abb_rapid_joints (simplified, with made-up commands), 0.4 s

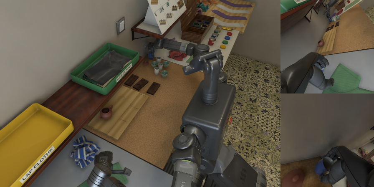R joints 87 61 -79 66 43 -59 63, 641 -589 60, 13 -13 -98, 69 -70 19, 63, tips 15 9 124, 21 86 125, 4 87 125, -12 88 122, -28 90 109. L joints 70 108 -63 117 132 -56 -57, 349 392 124, 6 -8 -99, -56 82 -10, 46, tips 15 -16 124, 21 -77 125, 4 -78 125, -13 -78 122, -28 -80 109. Torso joints 175. Base. Camera 13 690 1047, 35 -60 -72, -87 -49 0
T_ROB_R: MoveAbsJ [87.2,61.4,-79.3,65.9,43.5,-59.2,62.6], v10, fine, tool0;
T_ROB_R: g_MoveTo 62.5;
T_ROB_R: Set_thumb [15.1,8.9,124.4];
T_ROB_R: Set_index [20.9,85.6,125.1];
T_ROB_R: Set_middle [4.0,87.3,125.3];
T_ROB_R: Set_ring [-12.0,87.9,121.6];
T_ROB_R: Set_little [-27.8,89.9,108.7];
T_ROB_L: MoveAbsJ [70.1,108.1,-63.2,117.2,132.1,-56.3,-57.4], v10, fine, tool0;
T_ROB_L: g_MoveTo 46.0;
T_ROB_L: Set_thumb [15.2,-16.4,124.3];
T_ROB_L: Set_index [21.1,-77.3,125.3];
T_ROB_L: Set_middle [4.1,-77.5,125.3];
T_ROB_L: Set_ring [-12.8,-77.9,121.6];
T_ROB_L: Set_little [-27.6,-80.2,109.3];
Set_torso [175.4];
Set_base [0.0,0.0,0.0];

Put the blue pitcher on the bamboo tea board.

T_ROB_R: MoveAbsJ [87.0,60.9,-79.2,64.9,44.3,-59.0,61.9], v10, fine, tool0;
T_ROB_R: g_MoveTo 64.4;
T_ROB_R: Set_thumb [15.3,6.8,124.4];
T_ROB_R: Set_index [20.9,86.6,125.1];
T_ROB_R: Set_middle [4.2,86.5,125.3];
T_ROB_R: Set_ring [-12.0,87.7,121.6];
T_ROB_R: Set_little [-27.6,88.8,109.6];
T_ROB_L: g_MoveTo 46.3;
T_ROB_L: Set_thumb [15.4,-16.8,124.3];
T_ROB_L: Set_index [21.1,-77.0,125.3];
T_ROB_L: Set_middle [4.1,-77.1,125.2];
T_ROB_L: Set_ring [-12.8,-77.5,121.6];
T_ROB_L: Set_little [-27.5,-80.2,109.3];
Set_base [-0.1,0.1,0.0];
